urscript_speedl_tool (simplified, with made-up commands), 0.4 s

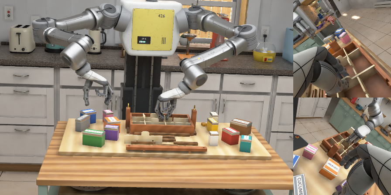R -180 555 1868, 0 100 1, 94 0 34, 68, tips 12 9 134, 26 93 136, 7 93 136, -11 43 71. L 112 636 1965, -9 100 4, 99 8 8, 2, tips 17 -40 134, 26 -58 136, 7 -59 135, -11 -47 60. Base. Camera 715, 1 27 96, 100 -5 0

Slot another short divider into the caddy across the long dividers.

right: speedl(in_tool([0.000, 0.000, 0.000, 0.00, 0.00, 0.00]), a=5)
right: rq_move(88)
right: set_thumb([0.000, 0.000, 0.000])
right: set_index([0.000, 0.000, 0.000])
right: set_middle([0.000, 0.000, 0.000])
right: set_ring([0.000, 0.000, 0.000])
left: speedl(in_tool([-0.001, -0.009, -0.067, 0.00, 0.00, -0.02]), a=5)
left: rq_move(217)
left: set_thumb([-0.003, 0.018, 0.001])
left: set_index([0.001, -0.023, 0.000])
left: set_middle([0.000, -0.018, 0.001])
left: set_ring([0.000, 0.006, 0.013])
set_base([0.000, 0.000, 0.000])
